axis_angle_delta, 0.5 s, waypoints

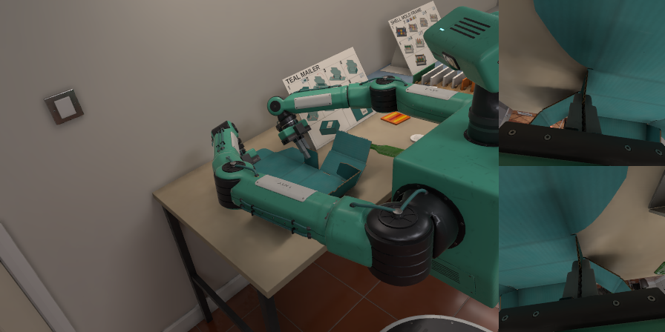R 664 -123 827, -61 0 -79, 0 -100 -1, 2. L 661 123 825, -62 0 -78, 0 -100 0, 2. Base. Camera -179 680 1543, 71 -46 -53, -62 -77 -17

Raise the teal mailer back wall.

right position: -1.0 -0.1 0.8; rotation: -0.04 -1.00 0.01 12.9; gripper: 0.3
left position: -1.0 0.1 0.8; rotation: 0.04 -1.00 -0.02 12.9; gripper: 0.3
base: 0.0 0.0 0.0
